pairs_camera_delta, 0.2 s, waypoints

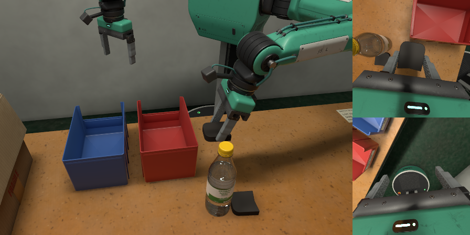R -192 -209 904, 1 79 62, -81 -36 47, 110. L 106 27 673, -31 77 56, -9 -61 78, 56. Camera 607, -1 -79 -61

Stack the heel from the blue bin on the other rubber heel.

R: position x=-1 y=+0 z=+0 rotation rx=-0.1 ry=+0.0 rz=+0.0 | L: position x=+78 y=+61 z=-14 rotation rx=+0.2 ry=+0.9 rz=+0.1 grip=-22
